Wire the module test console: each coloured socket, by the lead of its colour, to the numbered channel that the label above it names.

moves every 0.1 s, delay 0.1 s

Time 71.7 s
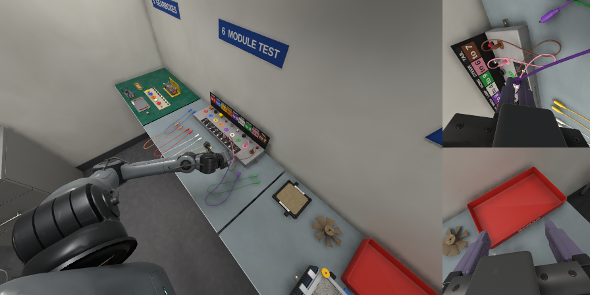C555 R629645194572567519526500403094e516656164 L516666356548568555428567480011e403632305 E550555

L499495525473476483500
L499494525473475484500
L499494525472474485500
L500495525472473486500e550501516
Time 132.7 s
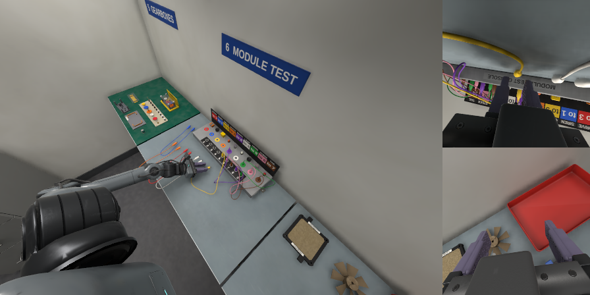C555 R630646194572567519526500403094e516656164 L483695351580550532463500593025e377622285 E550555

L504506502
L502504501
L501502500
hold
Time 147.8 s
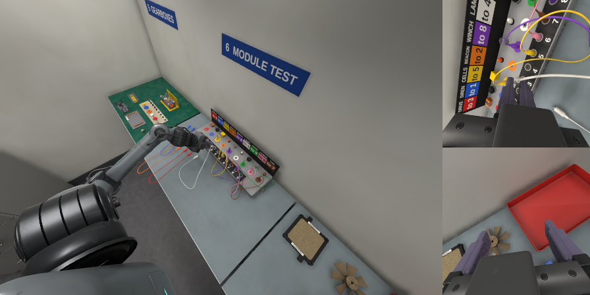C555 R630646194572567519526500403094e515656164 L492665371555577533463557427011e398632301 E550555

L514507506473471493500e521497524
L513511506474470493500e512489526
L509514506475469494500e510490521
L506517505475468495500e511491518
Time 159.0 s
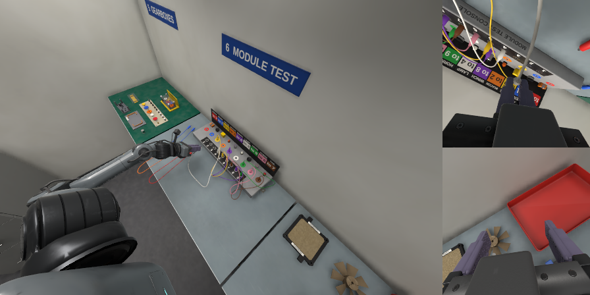C555 R630647194572567519526500403094e515656165 L478669369567559545426546549011e377622285 E550555

L530495495471478489500
L529495495471477489500
L528495495471476489500
L527495496472476490500
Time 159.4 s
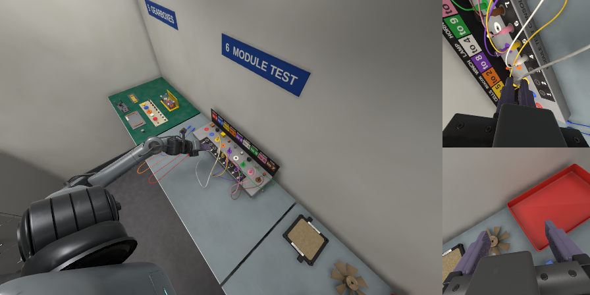C555 R630647194572567519526500403094e515656164 L490667366562567540428569497011e387628293 E550555

L527495496472475491500e531514521
L527495496472474491500
L527495496473473492500
L527495497474473492500
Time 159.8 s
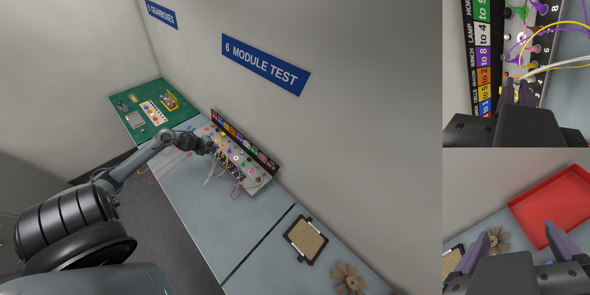C555 R630646194572567519526500403094e515656164 L502665364557575534449565444011e402633302 E550555

L528495497474472493500e537504523
L529496496474472493500e529491531
L529499497475471494500e521480536
L527505498476470495500e521479532
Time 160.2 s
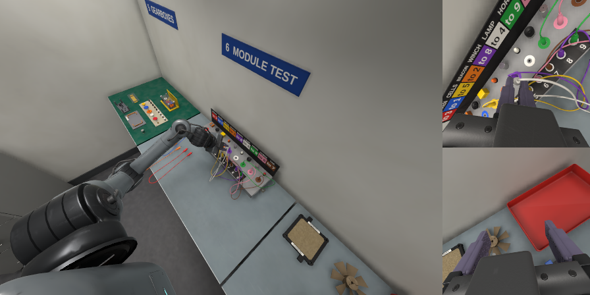C555 R630646194572567519526500403094e515656164 L513663363553580528481543412011e415630315 E550555

L524515499477469495500e526493517
L520525499478470496500e525501508
L513532499480473496500e519506501
L506533501485478497500e513509494
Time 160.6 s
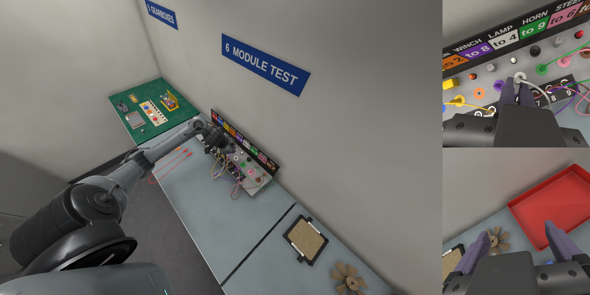C555 R630646194572567519526500403094e515656164 L523671363546586522525511404011e425629320 E550555

L502527501491488499500
L501518500497496500500
L500511500
L500507500
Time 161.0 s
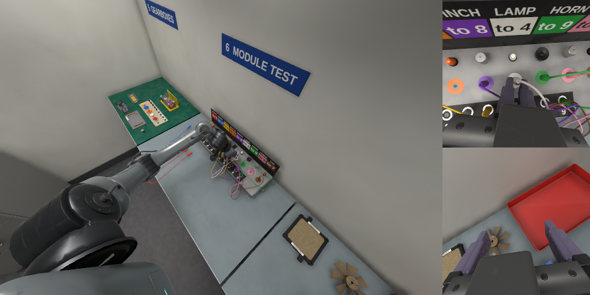C555 R630647194572567519526500403094e515656165 L524682363544588519540500409011e427632317 E550555

hold
hold
hold
hold
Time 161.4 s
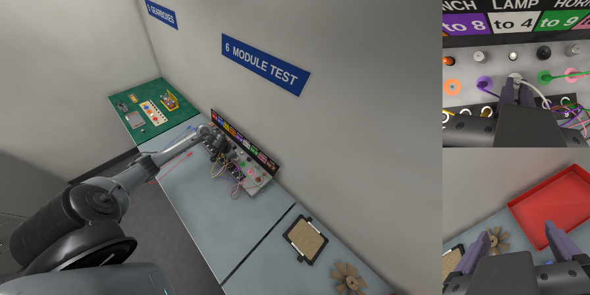C555 R630647194572567519526500403094e515656165 L524683363544587519540500409011e427632317 E550555

L500501500
L499504500
L499506500
L500506500
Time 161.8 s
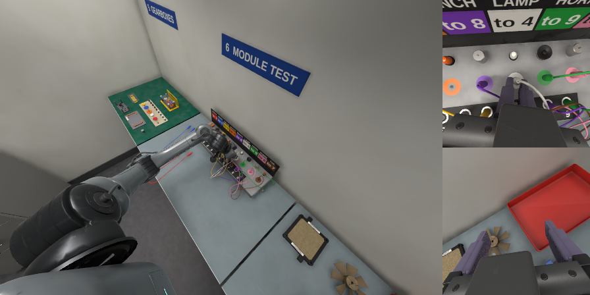C555 R630647194572567519526500403094e515656165 L524685363544587519540500409011e426632317 E550555

L500505499
L499505499
L498507499
L498508498
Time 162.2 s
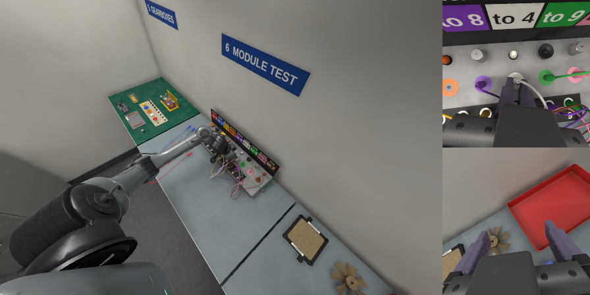C555 R630647194572567519526500403094e515656165 L524686363545587520540500408011e426633316 E550555

L497509498
L497510497
L496512496
L496514496
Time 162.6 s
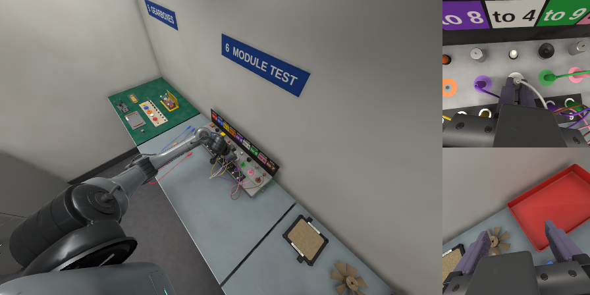C555 R630647194572567519526500403094e515656165 L524687363547586520540500408011e424633315 E550555

L495516495
L495515495
L494516494
L499501498500500500500
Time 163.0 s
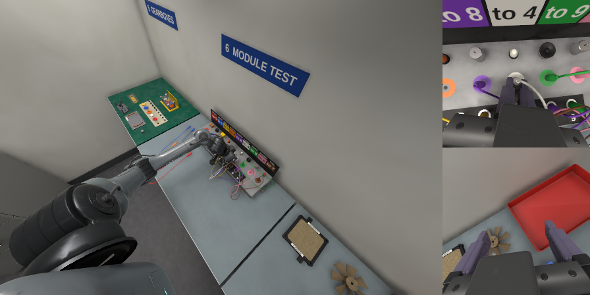C555 R630647194572567519526500403094e515656164 L524688363547586521541500409011e423634314 E550555

L498501498499500502500
hold
hold
hold
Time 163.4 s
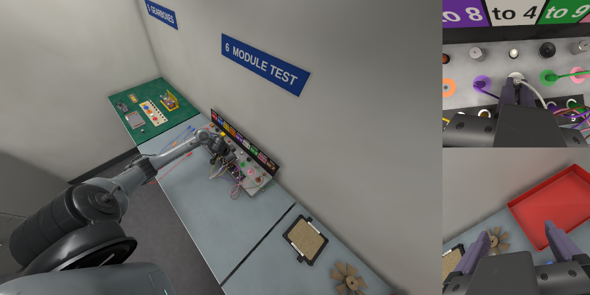C555 R630646194572567519526500403094e515656165 L524688363546586521541500409011e424633315 E550555

hold
L499500499499500502500
L500499500
hold
hold
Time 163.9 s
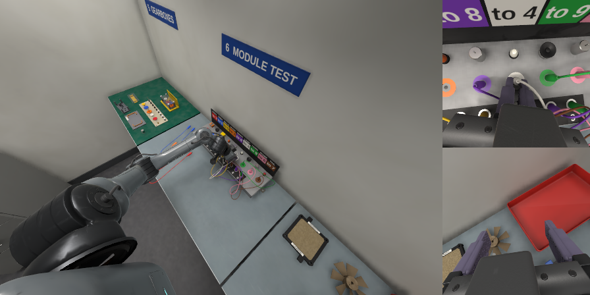C555 R630646194572567519526500403094e515656165 L524688363545587520541500409011e426633316 E550555

L500499500500500500514
hold
hold
hold
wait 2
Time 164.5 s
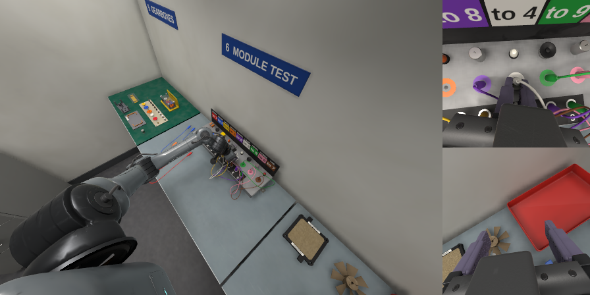C555 R630646194572567519526500403094e515655165 L524687363545587520541500409025e426633316 E550555

hold
hold
L498498500
L496494499
L493488497
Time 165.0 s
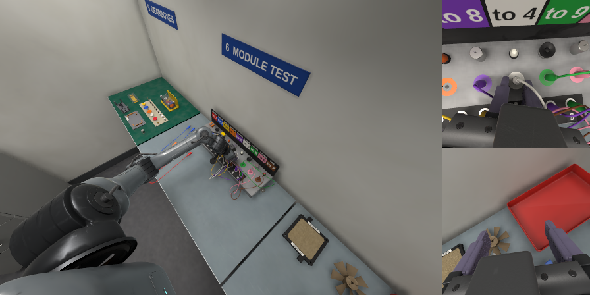C555 R630647194572567519526500403094e515656165 L523685363545587520541500409025e425633316 E550555

L490481495500501500500
L481471494505506501500
L470464494510513502500
L460471498515519504500
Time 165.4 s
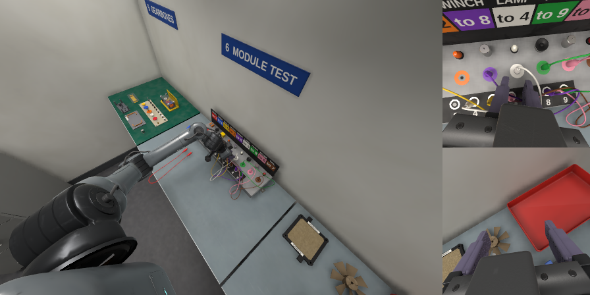C555 R630646194572567519526500403094e515656165 L513672360546586523528511405025e416628317 E550555

L455482503519523506500
L455491505522526507500
L457496506523526507500e448473482
L459500507523526508500e454478476
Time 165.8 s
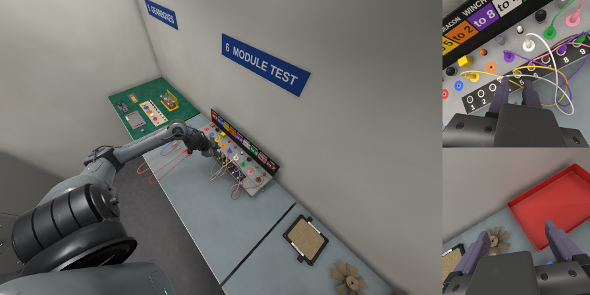C555 R630647194572567519526500403094e515655165 L496669362548582532494539408025e393616314 E550555

L459502508524526509500e459481472
L460504508525526511500e464485470
L460505507526526512500
L460504506526525513500
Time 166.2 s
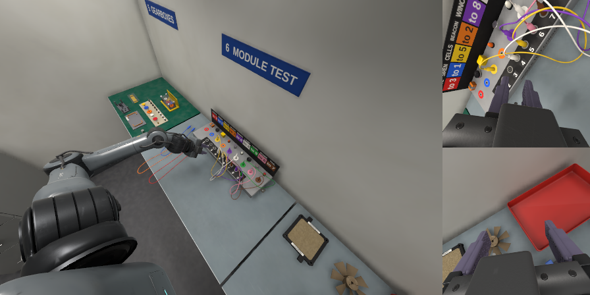C555 R630647194572567519526500403094e515656165 L478670366550575542455565439025e377609301 E550555

L460504507527524514500e478497462
L461504508527524515500e486513453
L461504507527523516500e492519451
L460505507526522517500e498521452
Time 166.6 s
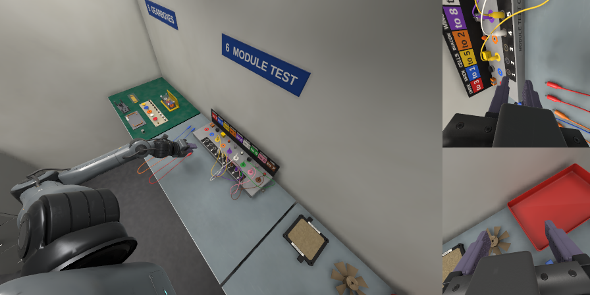C555 R630647194572567519526500403094e515655165 L459671370552566554424564494025e369611282 E550555

L459505508526521518500e501519456
L458504509526520518500e502513462
L457504510526519518500e503510468
L455506510525518519500e504509473
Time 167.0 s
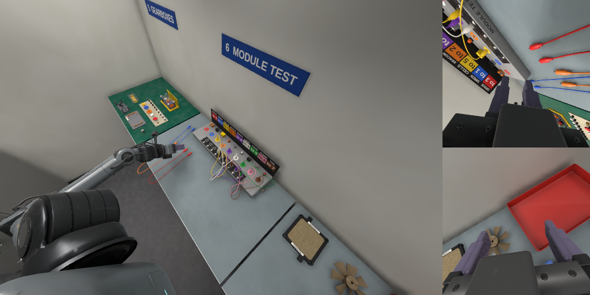C555 R630647194572567519526500403094e515655165 L442673374552559562415540534025e370618266 E550555

L454511509524517519500e505509479
L461521506521514517500e507511485
L472531502517510514500e507510492
L485529499511506508500
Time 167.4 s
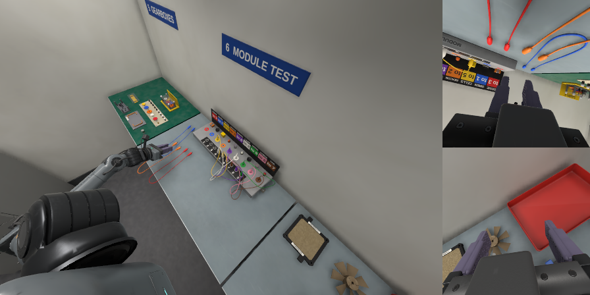C555 R629647194572567519526500403094e515655165 L425682376552551568419504559025e373622259 E550555

L494520499
L498511500
hold
hold
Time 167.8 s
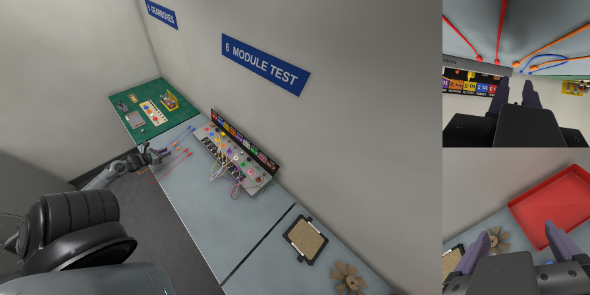C555 R630646194572567519526500403094e515656165 L424687376553549569420500561025e374623259 E550555

hold
L503502505500502501500
L506504511499505501500
L512506518499511500500
L515510522500515500500
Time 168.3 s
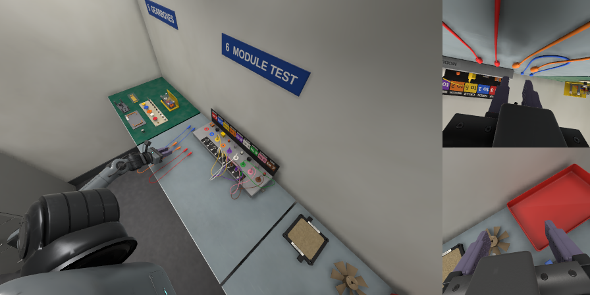C555 R630646194572567519526500403094e515655165 L427689380558550564426500567025e374622268 E550555

L516512521500513500500
L515513515499508500500
L511513509500504500500
L507511505
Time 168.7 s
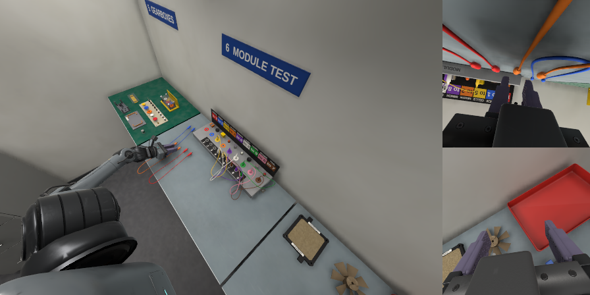C555 R630647194572567519526500403094e515656164 L432694387567550555436500577025e377622282 E550555

L503507502
L502504501
hold
hold
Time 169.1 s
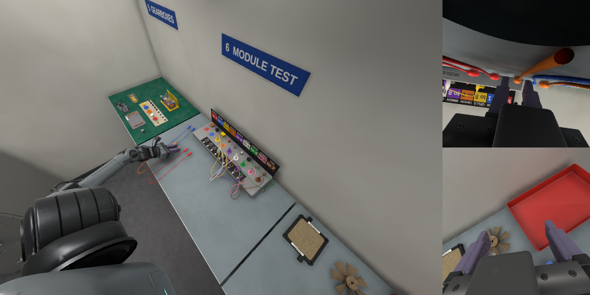C555 R630647194572567519526500403094e515656165 L434697388567550555436500577025e378624284 E550555

hold
L500500500500500500475
hold
hold
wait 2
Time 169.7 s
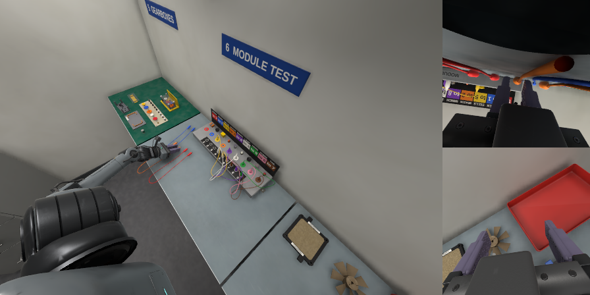C555 R630646194572567519526500403094e515656165 L434697388567550555436500577011e378624284 E550555

hold
hold
hold
L500492500
L500482500
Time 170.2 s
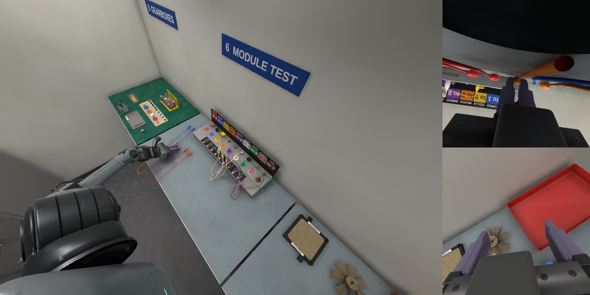C555 R630646194572567519526500403094e515656165 L434694388567550555436500577011e378623283 E550555

L499467501e490490492
L501455500498499499500e487487491
L508454500488493494500e490489494
L516460500477486488500e497496500
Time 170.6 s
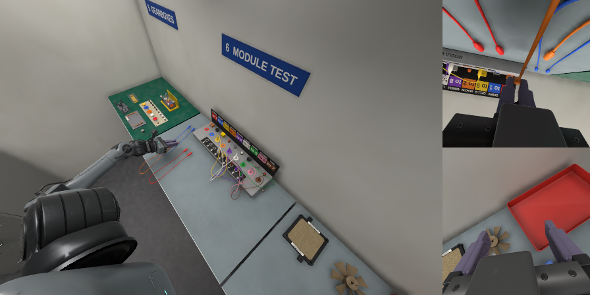C555 R629647194572567519526500403094e515655165 L435679388566552554433508574011e373618280 E550555

L524470499472482485500e504503506
L528480499470480485500e509508512
L529488499469479485500e513510516
L529492500469478486500
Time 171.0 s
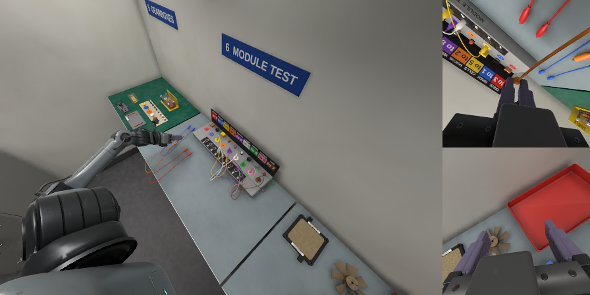C555 R630646194572567519526500403094e515656165 L448668387563562547422554532011e377621284 E550555

L528494500470477487500
L527494500470476487500
L526495500470474488500
L526495501471473489500
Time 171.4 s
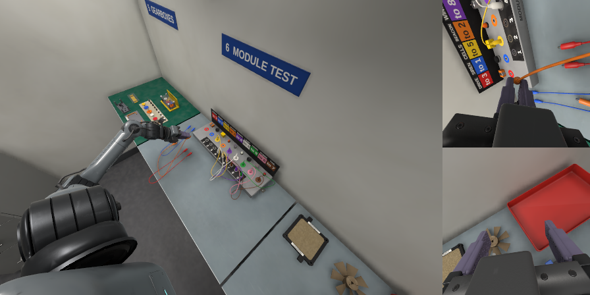C555 R630647194572567519526500403094e515655165 L458666387559570541430570482011e384624293 E550555

L526494502472473489500
L526495501472473489500
L526495501472472491500
L527495501472471492500e515488530
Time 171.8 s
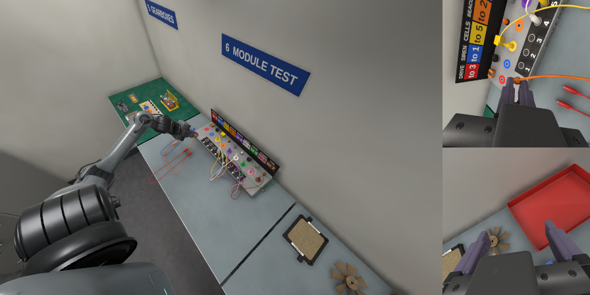C555 R630647194572567519526500403094e515655164 L470664388555577533459559430011e393625304 E550555

L527499502473470492500e510480531
L526504502474469493500e512482529
L524513502475468494500e519491524
L520521502476469495500e522497518
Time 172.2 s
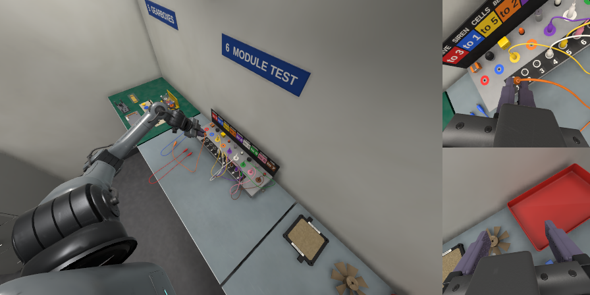C555 R630647194572567519526500403094e515656164 L482667389548584525510523403011e400619317 E550555

L513529502478470496500e520501512
L506533502481473497500e519507506
L503528501489484498500
L502520500496495499500
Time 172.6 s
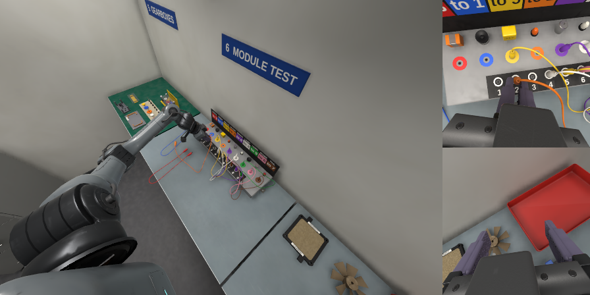C555 R630647194572567519526500403094e515655165 L485679389544588520540501408011e408621320 E550555

L501512500
L500507501
hold
L500501500
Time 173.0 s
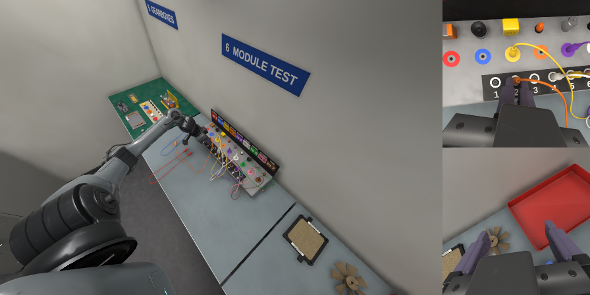C555 R630647194572567519526500403094e515656165 L486683390544588519540500408011e409622319 E550555

hold
hold
hold
hold
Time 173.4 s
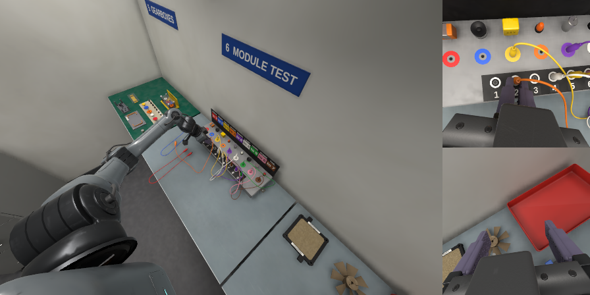C555 R630647194572567519526500403094e515655165 L485683390544588519540500408011e408622319 E550555

hold
L499503500
L499505500
L500506499
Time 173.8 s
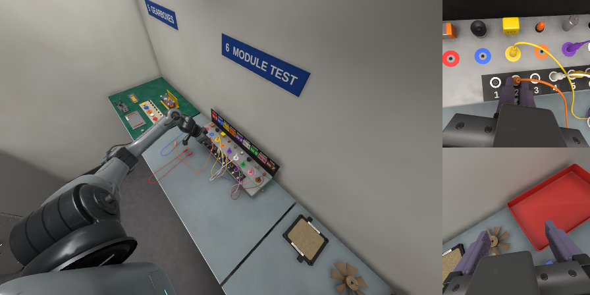C555 R630647194572567519526500403094e515655165 L485684390544588519540500408011e408623319 E550555

L500505500
L500505500
L499505500
L499506499
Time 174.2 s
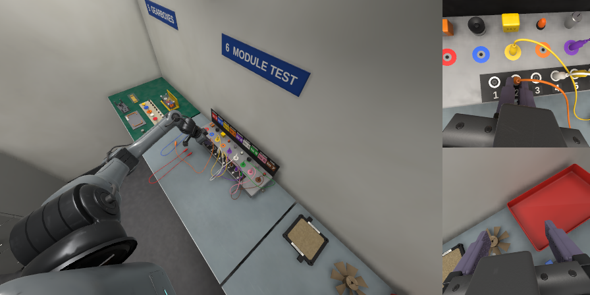C555 R630647194572567519526500403094e515656165 L485686389545587519540500408011e409623318 E550555

L498508498
L498509498
L497511497
L497512497
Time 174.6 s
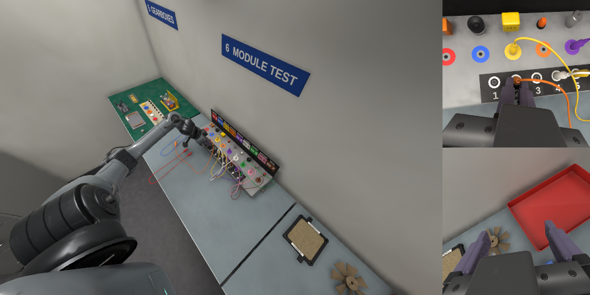C555 R630647194572567519526500403094e515656165 L485687389546587520540500408011e408624317 E550555

L497513496
L496513496
L496515495
L499501498499499502500
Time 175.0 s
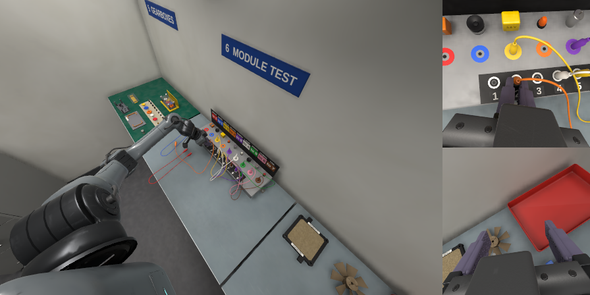C555 R630647194572567519526500403094e515656165 L485688389547586520540500408011e407624317 E550555

hold
hold
hold
hold
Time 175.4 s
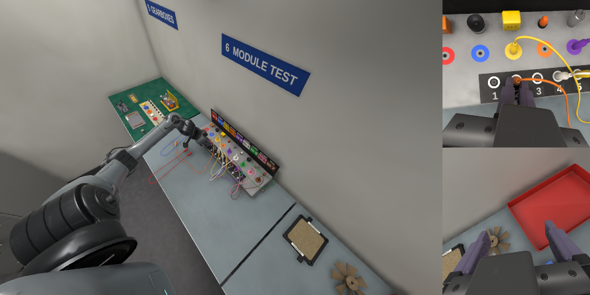C555 R630647194572567519526500403094e515656165 L485687389545587520541500409011e408624317 E550555

hold
L499500500499500501500
L500499501
hold
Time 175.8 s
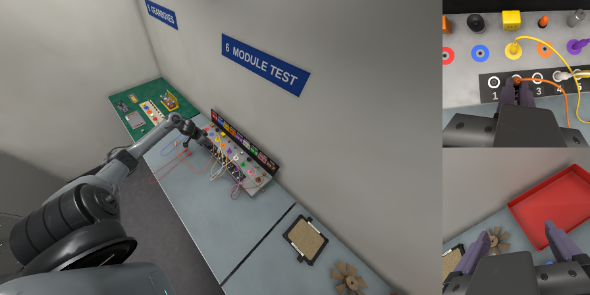C555 R630647194572567519526500403094e515656165 L485687390545587519541500409011e409624318 E550555

hold
hold
L500498501
hold
hold
L500500500
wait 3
L500500500500500500514
hold
hold
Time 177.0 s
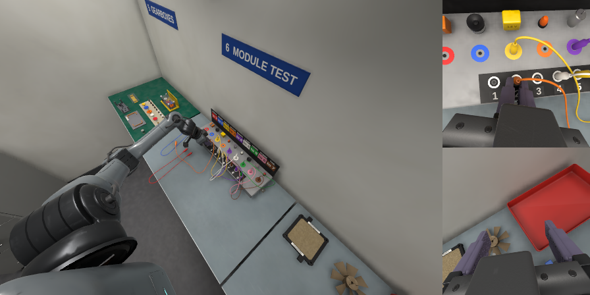C555 R630647194572567519526500403094e515656165 L485687390544587519541500409013e409624318 E550555

hold
hold
hold
hold
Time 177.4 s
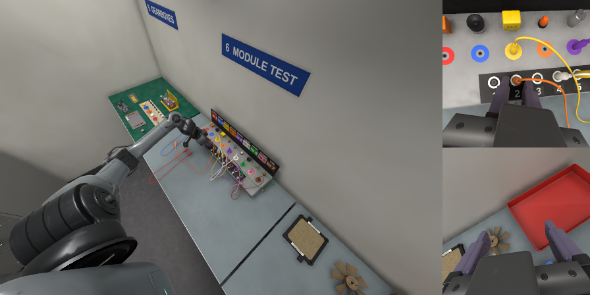C555 R630647194572567519526500403094e515655165 L485687390544587519541500409025e409624318 E550555

hold
hold
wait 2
L500501500
hold
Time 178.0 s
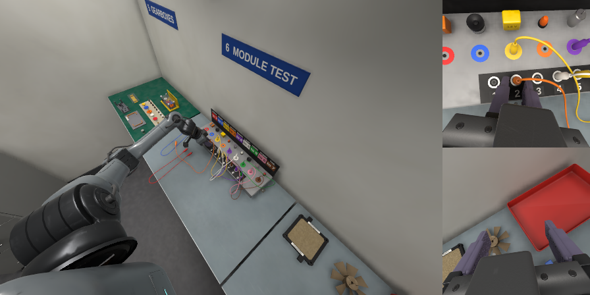C555 R630647194572567519526500403094e515655165 L485688390544587519541500409025e409624318 E550555

hold
hold
L499496500
L497492499
L494487498
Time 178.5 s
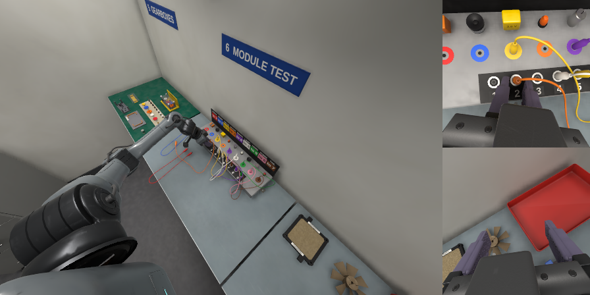C555 R630647194572567519526500403094e515655165 L485686389544587520541500409025e408623318 E550555

L491482496501501501500
L485474493506505503500
L478468492512511506500
L473472492518517511500
